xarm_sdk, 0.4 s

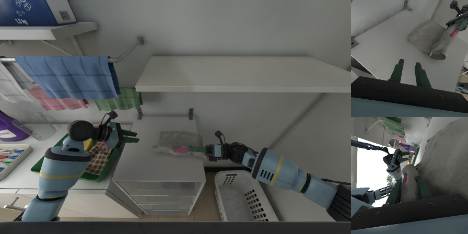R 443 -69 927, 9 100 -1, 50 -5 -86, 37. L 493 193 948, 35 -66 -66, -88 -47 0, 29. Base. Head 0 43. Camera 151 0 1398, 73 0 -68, 0 -100 0
right.set_servo_cartesian([443.1, -69.2, 926.9, -90.3, -30.3, -4.9])
right.set_gripper_position(286)
left.set_servo_cartesian([493.0, 193.3, 948.0, 179.8, -48.6, -62.1])
left.set_gripper_position(226)
base.move(0.0, 0.0, 0.0)
head.move(0.0, 42.9)

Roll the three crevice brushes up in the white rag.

right.set_servo_cartesian([452.5, -70.1, 928.4, -90.0, -12.9, -5.0])
right.set_gripper_position(212)
left.set_servo_cartesian([493.0, 193.3, 947.9, 179.8, -48.6, -62.1])
base.move(0.1, 0.0, 0.0)
head.move(-0.1, 42.9)
